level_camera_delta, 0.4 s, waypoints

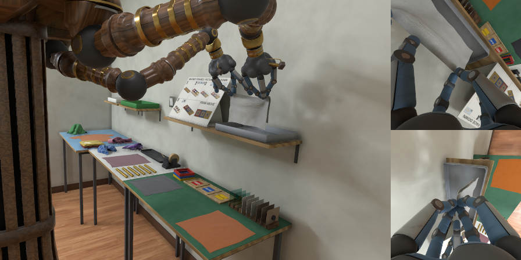R 285 30 1106, 36 83 42, -93 30 20, 0, tips 0 -8 179, 15 3 177, 2 7 180, -10 1 178. L 174 28 1257, 46 83 30, -69 55 -48, 0, tips 0 11 182, 116 0 177, 0 -7 182, -115 0 177. Base. Camera 627, 1 17 98, 100 -5 0

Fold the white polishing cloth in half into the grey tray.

R501522501t500525483i469497478m498464471r534499475 L501522501t500470479i500500500m500541470r500500500 B500500500
